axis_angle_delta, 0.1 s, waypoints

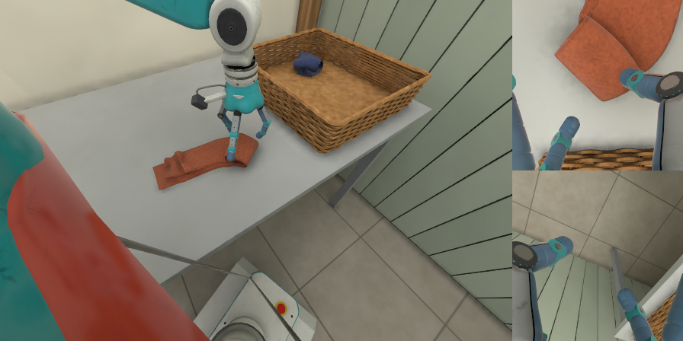R 403 -239 259, 0 -1 -100, 62 78 0, 60, tips 0 -37 124, 96 0 109, 0 36 123, -92 0 112. L 384 267 81, 0 -1 -100, -37 93 -1, 54, tips 0 34 123, 96 0 109, 0 -34 123, -96 0 108. Base. Head 37 54. Camera 134 44 383, 46 35 -81, 60 -80 0

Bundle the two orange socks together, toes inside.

right position: -0.1 0.0 0.0; rotation: -0.02 -0.05 -1.00 0.7; gripper: 5.9; index: 0.0 0.0 0.0; middle: 0.0 0.0 0.0; ring: -0.4 0.0 -0.4
left position: 0.1 -0.5 -0.7; rotation: 0.95 0.31 0.11 9.1; gripper: 5.6; thumb: 0.0 -0.1 0.0; index: -0.1 0.0 0.1; middle: 0.0 0.1 0.0; ring: 0.0 0.0 0.0
base: 0.0 0.0 0.0
head: 0.0 -0.3
